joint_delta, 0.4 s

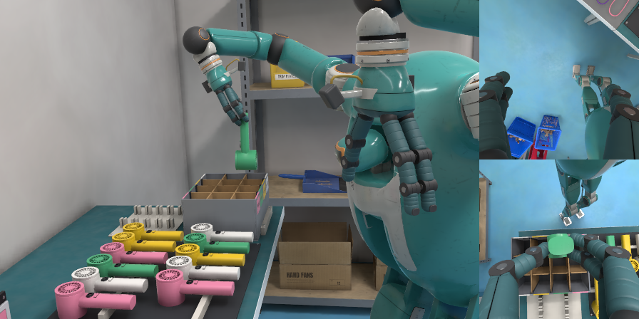R joints 95 107 -70 109 135 -109 -29, 276 -376 304, -40 26 -88, 49 87 3, 21, tips 0 -19 144, 12 21 146, -12 18 145. L joints 92 100 -54 115 -66 103 -47, 359 357 316, 0 0 -100, 0 -100 0, 126, tips 0 75 145, 12 -74 147, -12 -74 147. Torso joints 467. Base. Camera 720 868 497, -32 -92 -23, -94 34 -5

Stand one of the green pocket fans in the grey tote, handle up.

R459503479517480549480485t500515495i500484495m500491498 B500500500
